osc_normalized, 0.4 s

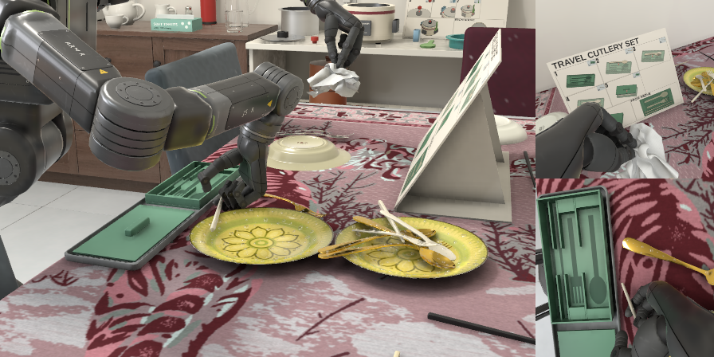R 339 -173 778, -78 -30 -55, 41 41 -81, 11, tips 18 28 107, 17 66 108, 6 44 74, -10 40 66, -22 39 60. L 579 154 954, -13 -40 -91, -95 31 0, 0, tips 15 -41 125, 24 -50 126, 3 -46 125, -10 -43 56, -22 -42 51. Base. Camera 479 -1302 1197, -3 95 -32, 100 3 -1

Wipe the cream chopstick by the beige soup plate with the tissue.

[0.000, 0.000, 0.000, 0.000, 0.000, 0.000, 0.77, 0.000, 0.000, 0.000, 0.000, 0.000, 0.000, 0.000, 0.000, 0.000, 0.000, 0.000, 0.000, 0.000, 0.000, 0.000, 0.000, 0.000, 0.000, 0.000, 0.000, 0.000, 1.00, 0.000, 0.000, 0.000, 0.000, 0.000, 0.000, 0.000, 0.000, 0.000, 0.000, 0.000, 0.000, 0.000, 0.000, 0.000, 0.000, 0.000, 0.000]
